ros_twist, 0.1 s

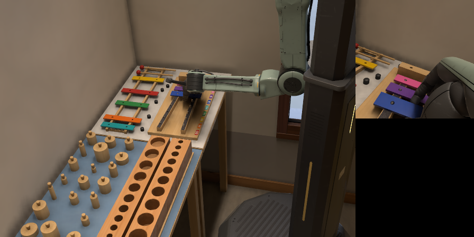R 497 -15 789, 41 -7 -91, 34 -91 23, 14, tips 20 34 148, 21 79 150, 8 54 76, -14 52 67. Base. Camera -510 1148 1814, 54 -59 -60, -77 -63 -8

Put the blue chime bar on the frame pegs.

twist: {linear: {x: -0.001, y: -0.003, z: 0.070}, angular: {x: 0.00, y: 0.00, z: 0.00}}
gripper: {position: 0.018}
thumb: {thumb_x: 0.001, thumb_y: -0.034, thumb_z: -0.001}
index: {index_x: -0.009, index_y: 0.038, index_z: -0.001}
middle: {middle_x: 0.000, middle_y: 0.000, middle_z: 0.000}
ring: {ring_x: 0.000, ring_y: 0.000, ring_z: 0.000}
cmd_vel: {linear: {x: 0.000, y: 0.000}, angular: {z: 0.00}}
